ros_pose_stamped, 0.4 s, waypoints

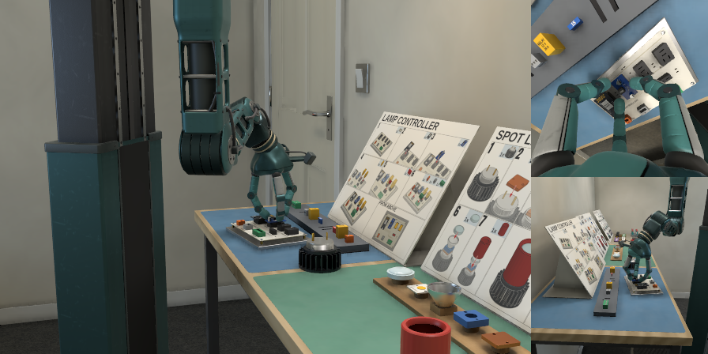R 111 326 51, 10 3 -99, -50 -86 -8, 33, tips 0 -24 153, 23 13 153, -21 12 153. Base. Camera 508 -1041 378, -29 94 -17, 96 29 -1
pose: {position: {x: 0.1113, y: 0.3258, z: 0.0513}, orientation: {x: -0.964, y: 0.261, z: -0.042, w: 0.028}}
gripper: {position: 0.0334}
thumb: {thumb_x: 0.0000, thumb_y: -0.0242, thumb_z: 0.1525}
index: {index_x: 0.0226, index_y: 0.0131, index_z: 0.1530}
middle: {middle_x: -0.0214, middle_y: 0.0124, middle_z: 0.1527}
base: {forward: 0.0000, left: 0.0000, turn_left: 0.000}

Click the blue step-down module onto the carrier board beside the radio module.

pose: {position: {x: 0.1118, y: 0.3266, z: 0.0698}, orientation: {x: -0.964, y: 0.261, z: -0.042, w: 0.028}}
gripper: {position: 0.0320}
thumb: {thumb_x: 0.0000, thumb_y: -0.0245, thumb_z: 0.1521}
index: {index_x: 0.0217, index_y: 0.0122, index_z: 0.1527}
middle: {middle_x: -0.0212, middle_y: 0.0126, middle_z: 0.1531}
base: {forward: -0.0001, left: 0.0000, turn_left: 0.000}
